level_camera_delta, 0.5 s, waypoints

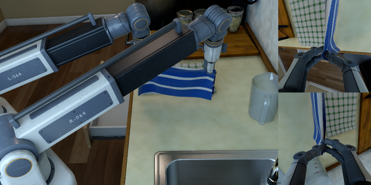R 215 602 895, 5 94 35, 17 -35 92, 0, tips 0 -5 142, 12 7 145, -12 6 145. L -13 599 936, 6 94 34, -16 34 -93, 0, tips 0 5 143, 12 -6 145, -12 -7 145. Camera 1693, -4 61 79, 100 7 0

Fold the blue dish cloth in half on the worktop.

R496547475503501498501t500509495i500491496m500492497 L495545478503500500500t500490495i500509496m500510496
